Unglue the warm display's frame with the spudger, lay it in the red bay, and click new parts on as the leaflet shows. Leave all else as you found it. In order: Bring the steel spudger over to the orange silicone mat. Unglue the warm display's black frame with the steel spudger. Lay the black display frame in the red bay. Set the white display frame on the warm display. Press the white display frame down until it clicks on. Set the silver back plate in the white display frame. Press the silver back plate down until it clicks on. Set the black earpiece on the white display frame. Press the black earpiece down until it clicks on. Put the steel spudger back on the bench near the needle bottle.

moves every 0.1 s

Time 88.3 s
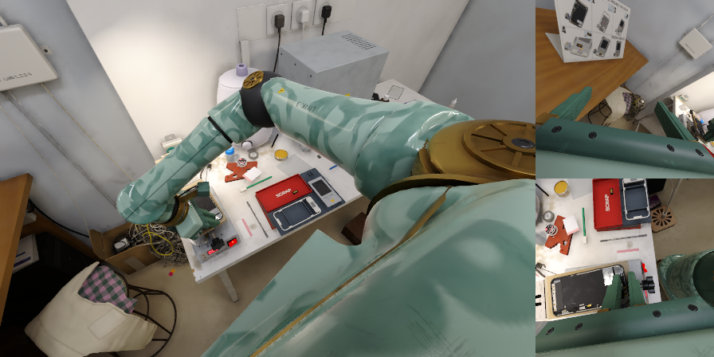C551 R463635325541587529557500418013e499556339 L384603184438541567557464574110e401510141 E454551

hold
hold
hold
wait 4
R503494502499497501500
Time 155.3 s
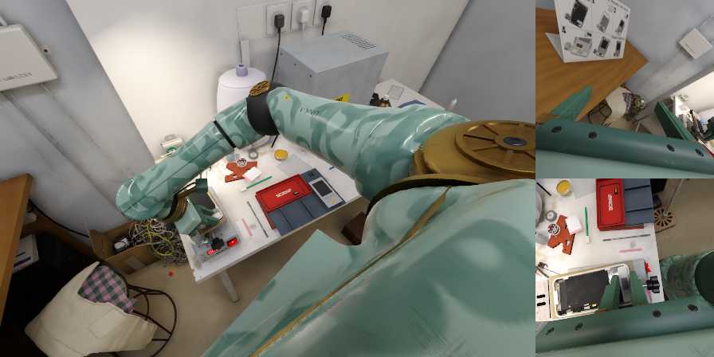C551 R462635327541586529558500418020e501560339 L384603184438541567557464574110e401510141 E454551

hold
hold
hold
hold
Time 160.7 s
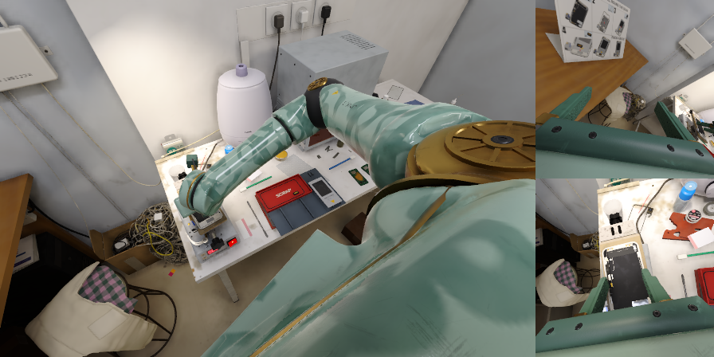C551 R450635341467583545582501557058e527564349 L384603184438540567557464574110e401510141 E454551

R502500501
R505492502
R520489506500501499500
R537490510500502500503
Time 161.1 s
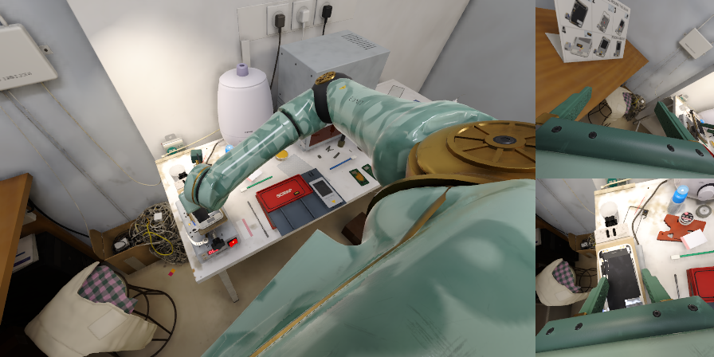C551 R456632342469584545582500557058e531562350 L384603184438541567557464574110e401510141 E454551

R550495513500503500500
R554499515500503500505
R555501516500503499500
R555500516500503499507
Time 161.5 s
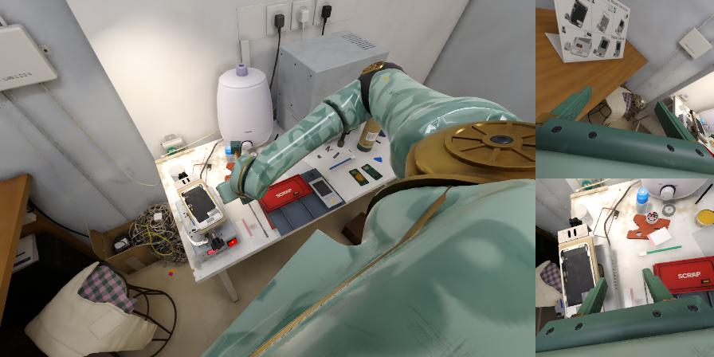C551 R478631348471584546584500554065e552557351 L384603184438540567557464574110e401510141 E454551

R555501515
R555503515500502500500
R555506515500503500500
R554508515
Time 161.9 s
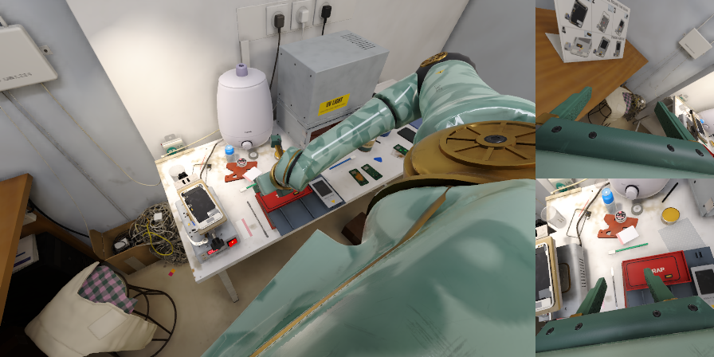C551 R501633354472584547586500551065e574551345 L384603184438540567557464574110e401510141 E454551

R553512514500502500500
R552515514500502500500
R551517514
R551519514500501499500
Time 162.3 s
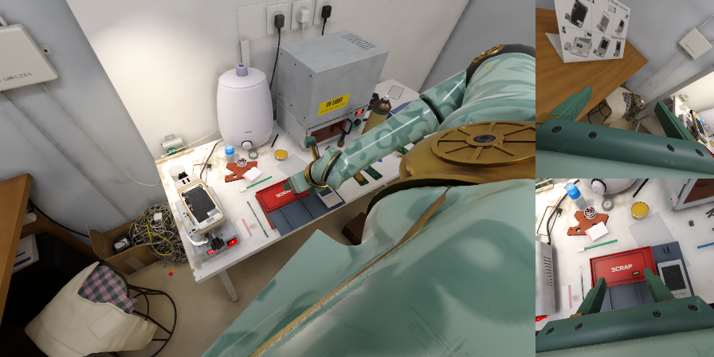C551 R522639360473584548587500549065e589545337 L384603184438540567557464574110e401510141 E454551

R551521514500502500500
R550523514
R546522512
R538519510500501499500
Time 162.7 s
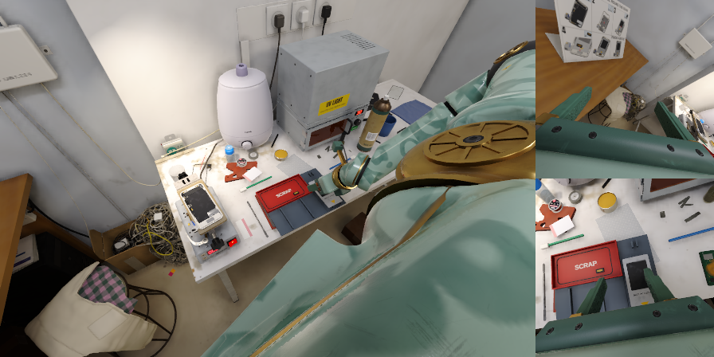C551 R540648365474584548588501547065e594541333 L384603184438540567557464574110e401510141 E454551

R524517506
R510516503
R503510500500500500500
hold
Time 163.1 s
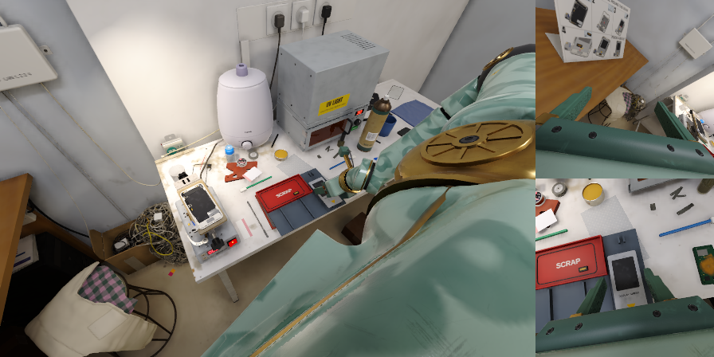C551 R546654367474584548588500547065e593543334 L384603184438541567557464574110e401510141 E454551

R500500500
hold
hold
hold
hold
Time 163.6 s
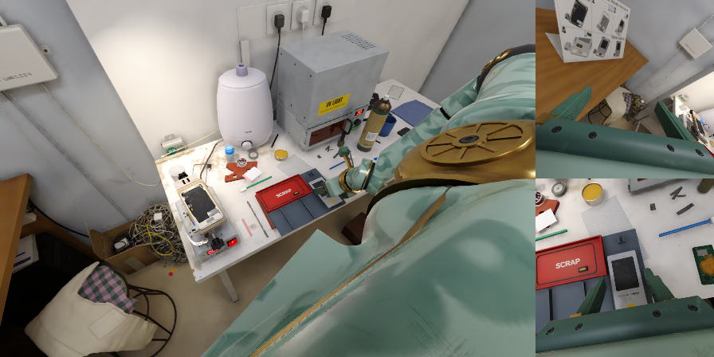C551 R546654367475584548588500547065e593543334 L384603184438541567557465574110e401510141 E454551

hold
hold
hold
hold
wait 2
